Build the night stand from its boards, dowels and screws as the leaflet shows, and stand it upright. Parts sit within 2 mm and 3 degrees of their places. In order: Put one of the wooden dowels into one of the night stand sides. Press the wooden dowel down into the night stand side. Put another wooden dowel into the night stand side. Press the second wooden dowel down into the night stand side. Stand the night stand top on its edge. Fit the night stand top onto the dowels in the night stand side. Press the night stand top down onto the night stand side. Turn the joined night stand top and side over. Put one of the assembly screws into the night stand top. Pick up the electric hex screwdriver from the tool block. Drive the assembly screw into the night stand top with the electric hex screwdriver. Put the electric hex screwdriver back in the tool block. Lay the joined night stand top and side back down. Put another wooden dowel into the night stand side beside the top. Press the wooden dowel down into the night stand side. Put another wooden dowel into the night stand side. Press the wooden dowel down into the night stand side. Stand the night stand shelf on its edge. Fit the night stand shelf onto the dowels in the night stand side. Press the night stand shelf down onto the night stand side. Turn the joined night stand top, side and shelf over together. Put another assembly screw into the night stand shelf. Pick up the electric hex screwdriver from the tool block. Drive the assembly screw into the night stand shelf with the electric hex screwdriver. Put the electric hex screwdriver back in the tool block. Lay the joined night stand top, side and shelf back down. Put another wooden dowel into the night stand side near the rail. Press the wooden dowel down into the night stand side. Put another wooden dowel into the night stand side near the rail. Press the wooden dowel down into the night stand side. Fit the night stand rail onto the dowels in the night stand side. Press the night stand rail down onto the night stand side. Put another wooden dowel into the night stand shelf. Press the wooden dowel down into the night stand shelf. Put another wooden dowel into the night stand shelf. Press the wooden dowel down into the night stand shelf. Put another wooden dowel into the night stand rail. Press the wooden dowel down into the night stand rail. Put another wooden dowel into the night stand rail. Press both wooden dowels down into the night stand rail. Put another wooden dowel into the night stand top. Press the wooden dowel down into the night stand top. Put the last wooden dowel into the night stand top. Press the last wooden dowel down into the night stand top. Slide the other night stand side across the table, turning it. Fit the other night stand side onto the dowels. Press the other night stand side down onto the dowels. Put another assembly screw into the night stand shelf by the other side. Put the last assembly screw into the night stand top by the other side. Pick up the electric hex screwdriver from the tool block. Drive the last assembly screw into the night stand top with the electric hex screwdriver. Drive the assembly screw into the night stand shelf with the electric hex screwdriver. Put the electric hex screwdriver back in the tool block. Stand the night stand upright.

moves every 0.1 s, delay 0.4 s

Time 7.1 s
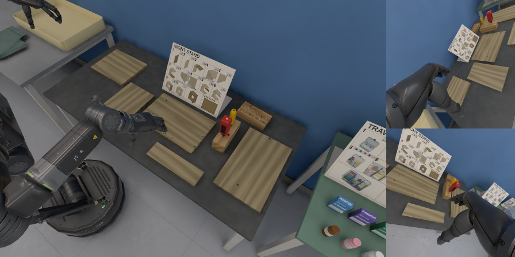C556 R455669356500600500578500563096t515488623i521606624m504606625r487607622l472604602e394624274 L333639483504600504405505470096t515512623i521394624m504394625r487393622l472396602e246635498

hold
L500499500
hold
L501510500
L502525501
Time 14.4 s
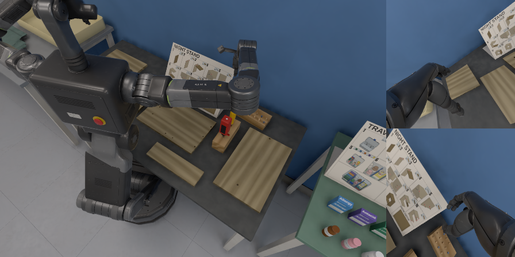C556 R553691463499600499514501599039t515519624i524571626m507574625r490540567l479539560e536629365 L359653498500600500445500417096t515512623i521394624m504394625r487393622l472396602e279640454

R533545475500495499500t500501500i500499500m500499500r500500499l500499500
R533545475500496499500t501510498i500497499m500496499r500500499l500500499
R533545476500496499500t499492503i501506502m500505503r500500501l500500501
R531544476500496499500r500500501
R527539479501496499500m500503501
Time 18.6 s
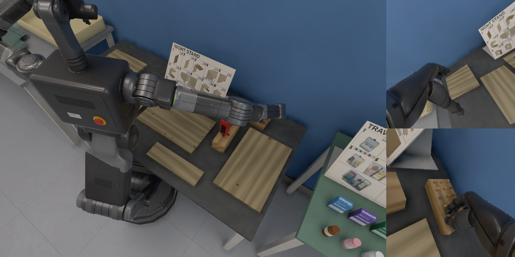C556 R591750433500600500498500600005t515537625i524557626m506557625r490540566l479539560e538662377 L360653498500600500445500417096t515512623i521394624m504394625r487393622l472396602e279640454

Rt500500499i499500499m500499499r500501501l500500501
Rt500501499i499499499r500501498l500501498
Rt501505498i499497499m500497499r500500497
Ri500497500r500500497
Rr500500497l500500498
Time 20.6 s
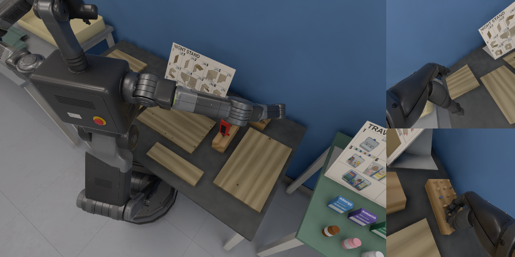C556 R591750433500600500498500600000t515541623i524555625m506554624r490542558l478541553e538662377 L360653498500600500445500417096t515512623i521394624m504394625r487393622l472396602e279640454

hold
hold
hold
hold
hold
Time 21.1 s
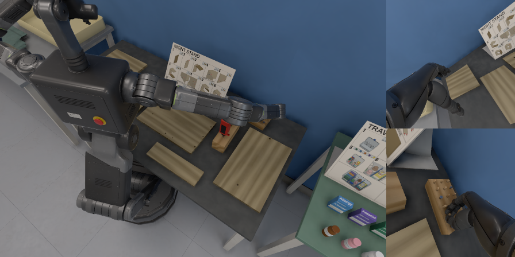C556 R591750433500600500498500600000t515541623i524555625m506554624r490542558l478541553e538662377 L360653498500600500445500417096t515512623i521394624m504394625r487393622l472396602e279640454

hold
hold
hold
hold
hold
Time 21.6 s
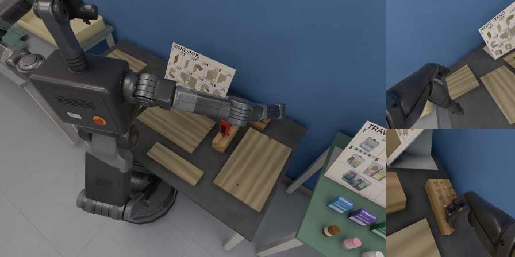C556 R591750433500600500498500600000t515541623i524555625m506554624r490542558l478541553e538662377 L360653498500600500445500417096t515512623i521394624m504394625r487393622l472396602e279640454

hold
hold
hold
hold
hold
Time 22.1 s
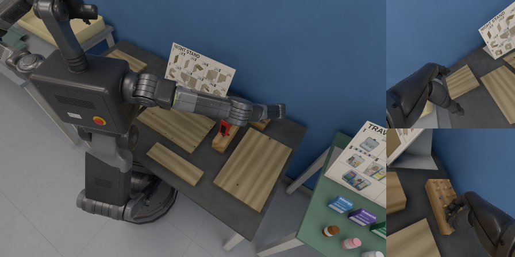C556 R591750433500600500498500600000t515541623i524555625m506554624r490542558l478541553e538662377 L360653498500600500445500417096t515512623i521394624m504394625r487393622l472396602e279640454

hold
hold
hold
hold
hold
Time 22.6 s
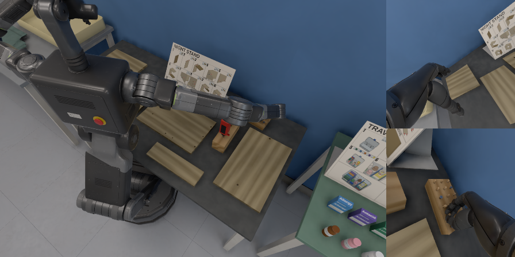C556 R591750433500600500498500600000t515541623i524555625m506554624r490542558l478541553e538662377 L360653498500600500445500417096t515512623i521394624m504394625r487393622l472396602e279640454

hold
hold
hold
R499494500
R499487500
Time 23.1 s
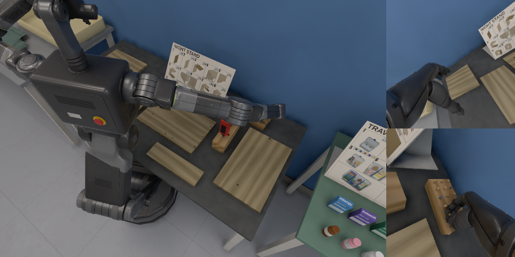C556 R591750433500600500498500600000t515541623i524555625m506554624r490542558l478541553e538662377 L360653498500600500445500417096t515512623i521394624m504394625r487393622l472396602e279640454

R500477500
R498469501
R494461505497500501500
R486458509493500502500
R476457517487500504500
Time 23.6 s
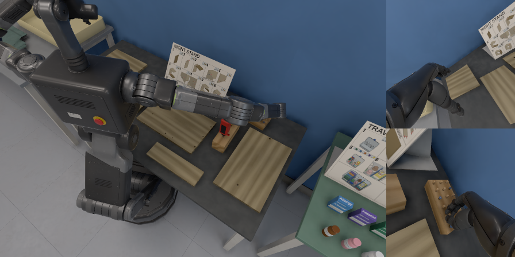C556 R591747433500600500498500600000t515541623i524555625m506554624r490542558l478541553e538660376 L360653498500600500445500417096t515512623i521394624m504394625r487393622l472396602e279640454

R466457522482500505500
R461457524480502505500
R460457523480504504500
R458458522482505503500
R455461519483506501500
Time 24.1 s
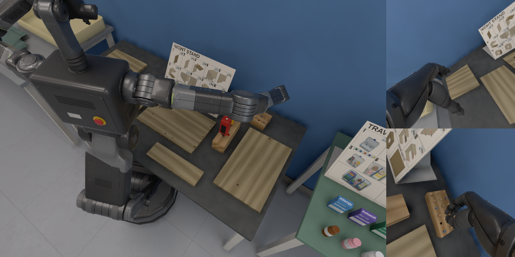C556 R584729436497599488497512599000t515541623i524555625m506554624r490542558l478541553e539647371 L360653498500600500445500417096t515512623i521394624m504394625r487393622l472396602e279640454

R450465515485508498500
R447473511488510496500
R444488502494513493500
R444506492499515490500
R450525482505515488500
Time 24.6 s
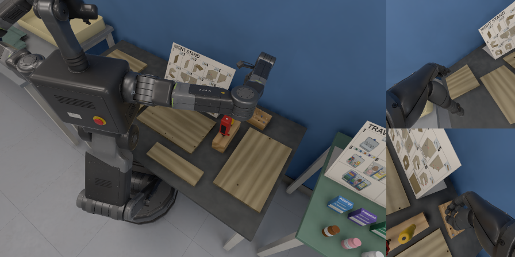C556 R564710446490591460503541591000t515541623i524555625m506554624r490542558l478541553e539647373 L360653498500600500445500417096t515512623i521394624m504394625r487393622l472396602e280640454

R458538477509515489500
R466547474512514490500
R472550474514514492500
R477550475515513494500
R480548477515512495500
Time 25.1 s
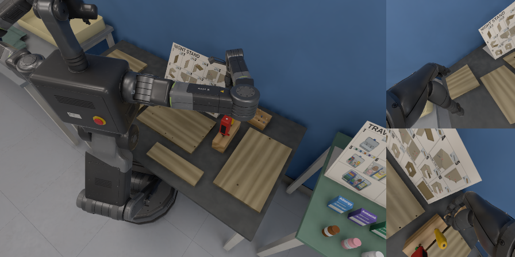C556 R540711444495591458529541586000t515541623i524555625m506554624r490542558l478541553e538640368 L360653498500600500445500417096t515512623i521394624m504394625r487393622l472396602e280640454

R483545480515511497500
R485540483515511498500
R489535487514510499500
R491531491513509499500
R494523495509505500500
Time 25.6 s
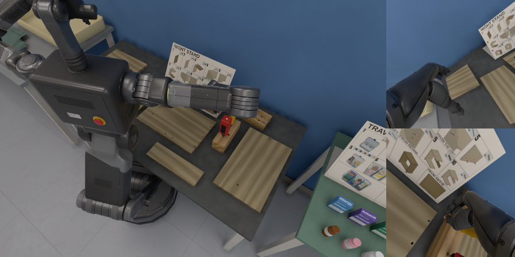C556 R528735432500598480551517584000t515541623i524555625m506554624r490542558l478541553e536633363 L359653498500600500445500417096t515512623i521394624m504394625r487393622l472396602e279640454

R497515499
R500507501501501500500
hold
hold
hold
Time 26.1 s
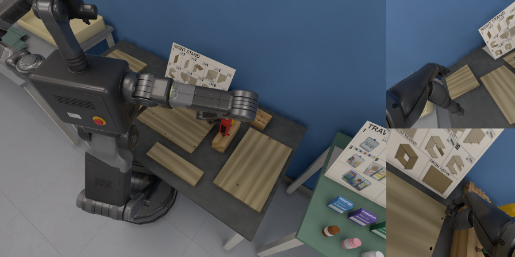C556 R523750427500600500562501578000t515541623i524555625m506554624r490542558l478541553e538642366 L360653498500600500445500417096t515512623i521394624m504394625r487393622l472396602e279640454

hold
hold
hold
R500500501
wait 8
R501501500504500500500
R501502498507500500500
hold
hold
hold
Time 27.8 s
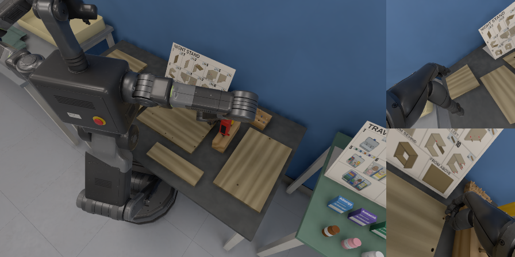C556 R523751428500600500563500578000t515541623i524555625m506554624r490542558l478541553e538644367 L359653498500600500445500417096t515512623i521394624m504394625r487393622l472396602e279640454

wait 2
R500502501501500500500
R499504501502500500500
R499505501
R500504501
R500504501
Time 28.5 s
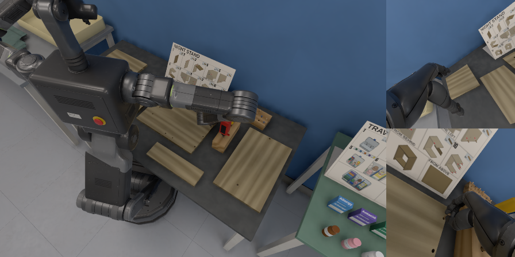C556 R523752427500600506563495578000t515541623i524555625m506554624r490542558l478541553e538644366 L359653498500600500445500417096t515512623i521394624m504394625r487393622l472396602e279640454

R500506500
hold
hold
hold
hold
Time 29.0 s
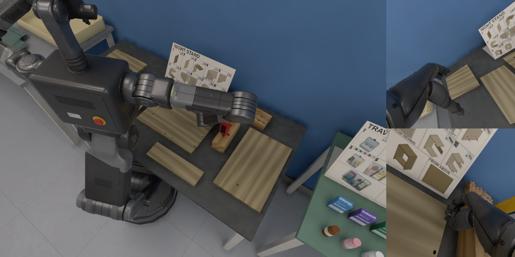C556 R523754427500600508563494578000t515541623i524555625m506554624r490542558l478541553e538646367 L359653498500600500445500417096t515512623i521394624m504394625r487393622l472396602e279640454

hold
R500498501
R500496501
R500494501
R500494501
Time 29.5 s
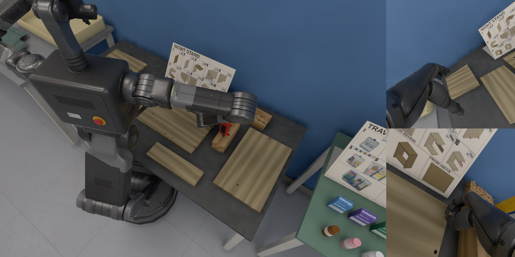C556 R523755427500600508563494578000t515541623i524555625m506553624r490542558l478541553e538647367 L359653498500600500445500417096t515512623i521394624m504394625r487393622l472396602e279640454

R500496501
hold
hold
hold
hold
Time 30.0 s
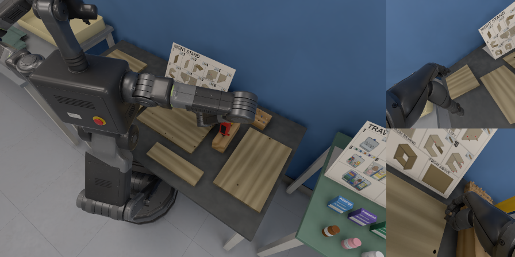C556 R523754427500600508563494578000t515541623i524555625m506553624r490542558l478541553e538645367 L360653498500600500445500417096t515512623i521394624m504394625r487393622l472396602e279640454

R500500500503500496500
R500500499505500492500
R500501499507500490500
R500501499507500490500
R500501500504500493500
hold
R500500501500500499500
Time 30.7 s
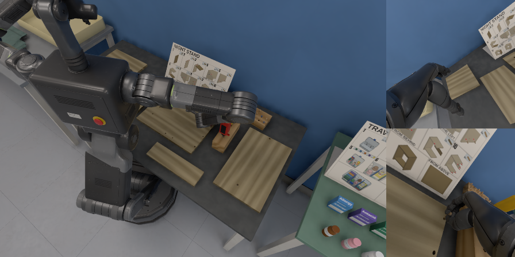C556 R523753427505599511562489578000t515541623i524555625m506553624r490542558l478541553e538647367 L359653498500600500445500417096t515512623i521394624m504394625r487393622l472396602e279640454

hold
hold
hold
R499500499502500500500
R498500499504500501500
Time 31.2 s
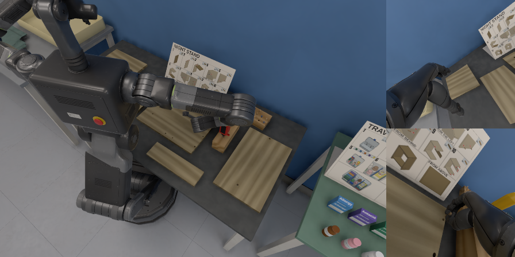C556 R524754427514598517561478576000t515541623i524555625m506553624r490542558l478541553e538650368 L359653498500600500445500417096t515512623i521394624m504394625r487393622l472396602e279640454

R498500498504500501500
R499500500
hold
hold
hold
R498499500498500502500
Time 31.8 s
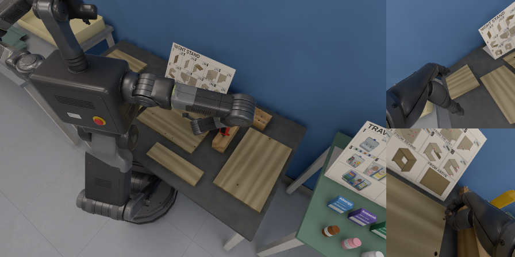C556 R523754427513597521561475576000t515541623i524555625m506553624r490542558l478541553e538651368 L359653498500600500445500417096t515512623i521394624m504394625r487393622l472396602e279640454

R497499498497500503500
hold
hold
hold
hold
hold
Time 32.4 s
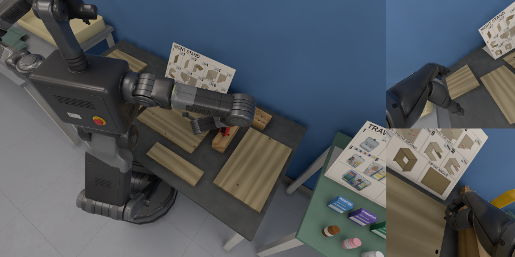C556 R522754426511598519561478576000t515541623i524555625m506553624r490542558l478541553e538650368 L359653498500600500445500417096t515512623i521394624m504394625r487393622l472396602e279640454

R501502501499500501500
R502504501
R502504501
R501504501
R500505500
R499506500
R500504500
hold
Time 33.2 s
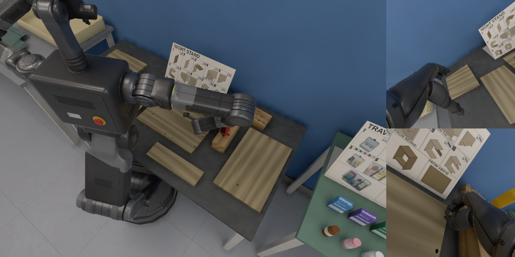C556 R523755426510598518561480576000t515541623i524555625m506553624r490542558l478541553e538650368 L359653498500600500445500417096t515512623i521394624m504394625r487393622l472396602e279640454

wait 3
Rt500501499i499498499
Rt500497501i500502500m500504501r500500502l501499502
Rt500491501i500506500m500508501r500499506l500499503
Rt500490502i500506501m500509502r500499505l500498506
Ri500505500m500506501r500500502l500499505
Rt500494501r500500502l501499503
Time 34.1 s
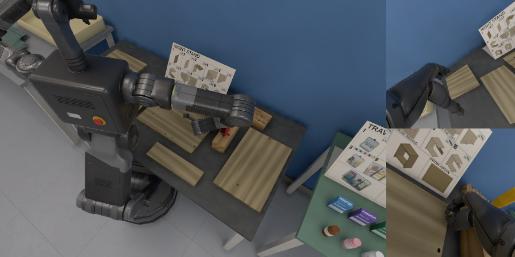C556 R523757426510598518561480576000t515542623i524555625m506553624r490542558l478541553e538652369 L359653498500600500445500417096t515512623i521394624m504394625r487393622l472396602e279640454

Rt500494501i500501500r500500502
hold
Rt499494501r500500502
hold
Rt499494501r500499501
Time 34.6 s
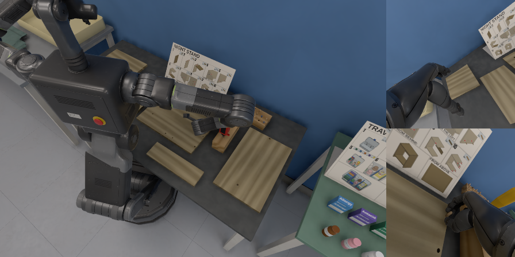C556 R523757426510598518561480576013t515535624i524562625m506562625r490541563l478539559e538652369 L359653498500600500445500417096t515512623i521394624m504394625r487393622l472396602e279640454

R500500501499500501500
R500496501496500502500t499494502
R501490502492500504500
R502483502488500506500t500498501
R502479501486500507500t501503499
R500487496490499506500t501504499
R499498491
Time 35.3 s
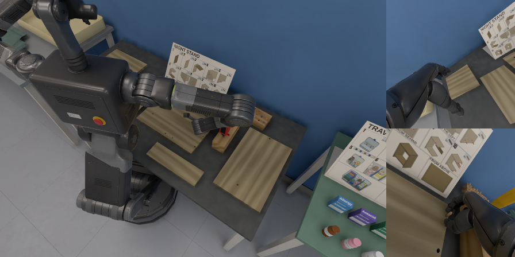C556 R523757426509598516562482577018t515530624i524563626m506563625r490540566l479539559e538651368 L359653498500600500445500417096t515512623i521394624m504394625r487393622l472396602e279640454

R499508491499500501500
R499511495t500501500
R499513498
R499514497
Ri500499500
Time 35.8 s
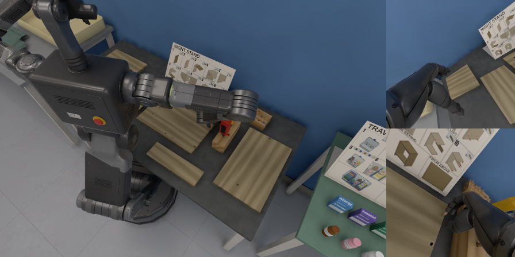C556 R523751424500600500562500578017t515530625i524563626m506563625r490540566l479539559e538642366 L359653498500600500445500417096t515512623i521394624m504394625r487393622l472396602e279640454

hold
R499510497
hold
Ri499500501
R498506496t500499500i499502501m500501500
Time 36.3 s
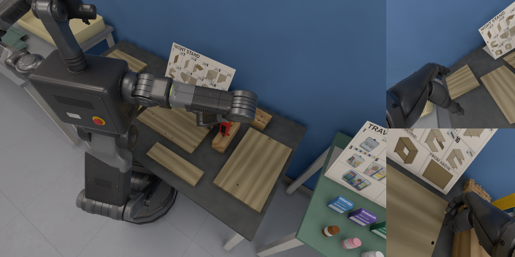C556 R523753423501600502562498578016t515531625i524562625m506563625r490540566l479539559e538644366 L359653498500600500445500417096t515512623i521394624m504394625r487393622l472396602e279640454

R499500496
R500490499496500501500
R501478505495499500500
R502465515492497498500i500499500
R504459525487495496500i501499500
R510456530483492496500
R518453530482490497500
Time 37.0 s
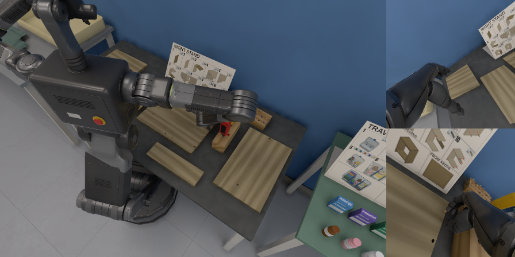C556 R523753423500600500562500578019t515530625i523565626m506563625r490540566l479539559e538643366 L359653498500600500445500417096t515512623i521394624m504394625r487393622l472396602e279640454

R528453526483489498500
R535454522485489499500
R541456516487488500500e498498495
R545459511490487502500e498497494
R549462507493486503500
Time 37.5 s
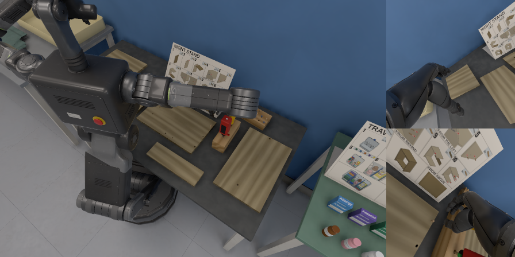C556 R527734432506598480555514582018t515530625i524563626m506564625r490540566l479539559e537635364 L359653498500600500445500417096t515512623i521394624m504394625r487393622l472396602e279640454

R554466503495484505500
R554476499498482506500
R553488495502481508500
R547501494505482509500
R541515493508482509500
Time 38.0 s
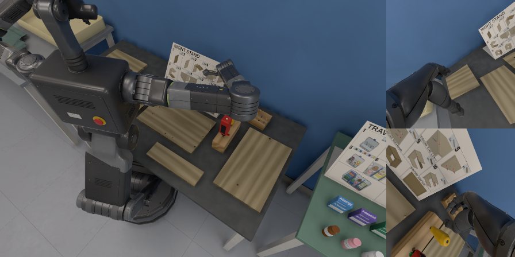C556 R547713439511592463538530587018t515530625i524563626m506564625r490540566l479539559e536633362 L360653498500600500445500417096t515512623i521394624m504394625r487393622l472396602e279640454

R534527495510482508500
R530538496512483508500
R525546499512484507500
R520553501513485506500
R515553502512487504500
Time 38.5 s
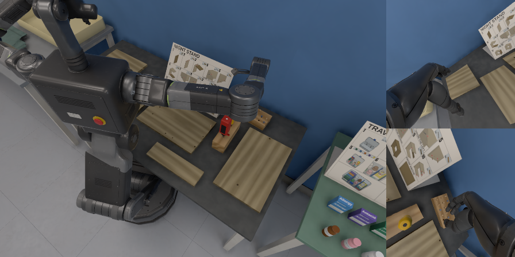C556 R571709437508595469507530595018t515530625i524563626m506564625r490540566l479539559e536634362 L360653498500600500445500417096t515512623i521394624m504394625r487393622l472396602e279640454

R512547502511490503500
R509536503508493501500
R505526503506494501500
R502516502
R501507501502498500500
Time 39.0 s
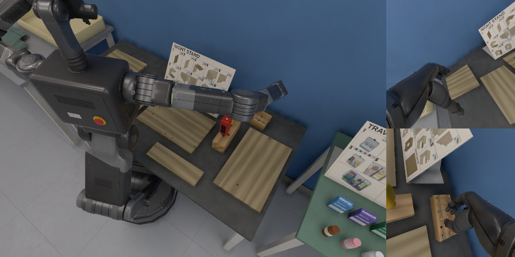C556 R583732437501600491480510597018t515530625i524563626m506564625r490540566l479539559e539648372 L360653498500600500445500417096t515512623i521394624m504394625r487393622l472396602e279640454

hold
R499499500
hold
hold
hold
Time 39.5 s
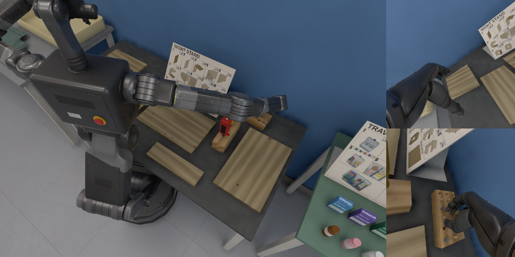C556 R585744438500600500471500596018t515530625i524563626m506564625r490540566l479539559e538660380 L360653498500600500445500417096t515512623i521394624m504394625r487393622l472396602e279640454

hold
hold
R499498500
hold
hold
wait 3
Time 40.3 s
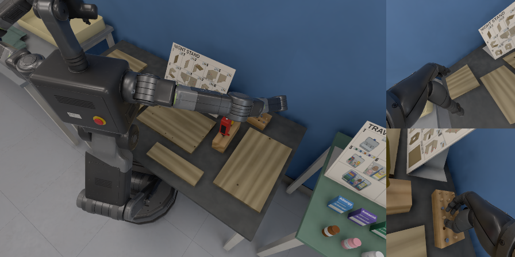C556 R585744438500600500471500596018t515530625i524563626m506564625r490540566l479539559e538660380 L360653498500600500445500417096t515512623i521394624m504394625r487393622l472396602e279640454

hold
hold
hold
R499506500t500502500i500498500m500499500
R499513499t500506498i499496499m500497499r500500499l500501499
R499516499499500500500t500501500i500499500m500498500r500500501l500501500e497517505
R499513500l500500501
R499508500r500500501
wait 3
